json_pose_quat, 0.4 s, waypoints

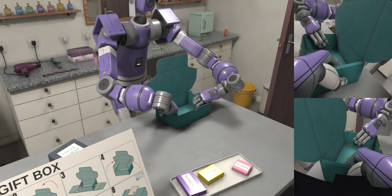R 429 -124 881, -54 -2 -84, -3 100 -1, 12, tips 17 46 121, 20 72 125, 4 75 123, -12 76 121. L 425 124 878, -65 5 -75, 11 99 -4, 3, tips 17 -49 122, 19 -68 125, 4 -67 124, -13 -65 121. Base. Camera 1214 -751 1467, -74 51 -44, 58 82 -3
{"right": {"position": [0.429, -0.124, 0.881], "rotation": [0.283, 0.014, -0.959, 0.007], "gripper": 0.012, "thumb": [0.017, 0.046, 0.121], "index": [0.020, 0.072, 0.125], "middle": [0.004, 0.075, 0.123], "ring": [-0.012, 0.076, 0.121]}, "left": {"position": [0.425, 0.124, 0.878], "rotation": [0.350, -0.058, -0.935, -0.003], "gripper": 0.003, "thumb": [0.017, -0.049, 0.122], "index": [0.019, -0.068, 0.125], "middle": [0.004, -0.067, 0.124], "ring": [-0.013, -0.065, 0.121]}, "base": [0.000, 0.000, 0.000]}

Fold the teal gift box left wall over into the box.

{"right": {"position": [0.431, -0.119, 0.882], "rotation": [0.282, 0.015, -0.959, 0.004], "gripper": 0.000, "thumb": [0.021, 0.078, 0.102], "index": [0.020, 0.054, 0.120], "middle": [0.004, 0.069, 0.123], "ring": [-0.012, 0.075, 0.122]}, "left": {"position": [0.422, 0.124, 0.870], "rotation": [0.372, -0.054, -0.927, -0.008], "gripper": 0.000, "thumb": [0.021, -0.081, 0.100], "index": [0.020, -0.046, 0.117], "middle": [0.005, -0.059, 0.122], "ring": [-0.012, -0.061, 0.120]}}
